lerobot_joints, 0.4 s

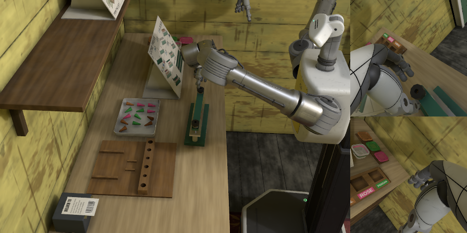R joints 72 134 -57 111 -93 86 -115, 346 -611 331, 0 0 -100, 42 -91 0, 104, tips 9 -10 133, 25 112 135, 7 113 135, -11 113 131. L joints 113 21 -94 90 135 -38 -33, 525 -218 159, -1 1 -100, 25 97 1, 46, tips 13 -19 134, 26 -82 135, 7 -82 135, -11 -44 71. Torso joints 639. Base. Camera 447 1370 1189, 10 -78 -61, -99 -12 0
{"right_j1.pos": 71.8, "right_j2.pos": 133.7, "right_j3.pos": -57.4, "right_j4.pos": 111.4, "right_j5.pos": -92.8, "right_j6.pos": 86.1, "right_j7.pos": -115.1, "right_grip.pos": 100, "right_thumb_x.pos": 8.8, "right_thumb_y.pos": -9.9, "right_thumb_z.pos": 133.1, "right_index_x.pos": 24.9, "right_index_y.pos": 112.2, "right_index_z.pos": 134.9, "right_middle_x.pos": 6.5, "right_middle_y.pos": 112.7, "right_middle_z.pos": 135.3, "right_ring_x.pos": -11.4, "right_ring_y.pos": 113.1, "right_ring_z.pos": 131.3, "left_j1.pos": 112.9, "left_j2.pos": 21.3, "left_j3.pos": -93.7, "left_j4.pos": 89.5, "left_j5.pos": 134.8, "left_j6.pos": -38.1, "left_j7.pos": -32.7, "left_grip.pos": 45, "left_thumb_x.pos": 13.5, "left_thumb_y.pos": -19.3, "left_thumb_z.pos": 133.9, "left_index_x.pos": 26.1, "left_index_y.pos": -81.8, "left_index_z.pos": 134.9, "left_middle_x.pos": 7.1, "left_middle_y.pos": -81.6, "left_middle_z.pos": 134.9, "left_ring_x.pos": -11.1, "left_ring_y.pos": -43.6, "left_ring_z.pos": 70.9, "t1.pos": 639.5, "forward.pos": 0.0, "left.pos": 0.0, "turn_left.pos": 0.0}

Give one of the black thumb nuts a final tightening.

{"right_j1.pos": 71.8, "right_j2.pos": 133.7, "right_j3.pos": -57.4, "right_j4.pos": 111.4, "right_j5.pos": -92.8, "right_j6.pos": 86.1, "right_j7.pos": -115.0, "right_grip.pos": 100, "right_thumb_x.pos": 8.8, "right_thumb_y.pos": -9.9, "right_thumb_z.pos": 133.1, "right_index_x.pos": 24.9, "right_index_y.pos": 112.2, "right_index_z.pos": 134.9, "right_middle_x.pos": 6.5, "right_middle_y.pos": 112.7, "right_middle_z.pos": 135.4, "right_ring_x.pos": -11.4, "right_ring_y.pos": 113.0, "right_ring_z.pos": 131.4, "left_j1.pos": 115.3, "left_j2.pos": 20.6, "left_j3.pos": -97.6, "left_j4.pos": 91.7, "left_j5.pos": 133.9, "left_j6.pos": -31.9, "left_j7.pos": -27.3, "left_grip.pos": 45, "left_thumb_x.pos": 13.7, "left_thumb_y.pos": -19.4, "left_thumb_z.pos": 133.9, "left_index_x.pos": 26.1, "left_index_y.pos": -81.7, "left_index_z.pos": 134.9, "left_middle_x.pos": 7.1, "left_middle_y.pos": -81.8, "left_middle_z.pos": 135.0, "left_ring_x.pos": -11.1, "left_ring_y.pos": -43.9, "left_ring_z.pos": 70.6, "t1.pos": 639.6, "forward.pos": 0.0, "left.pos": 0.0, "turn_left.pos": 0.0}
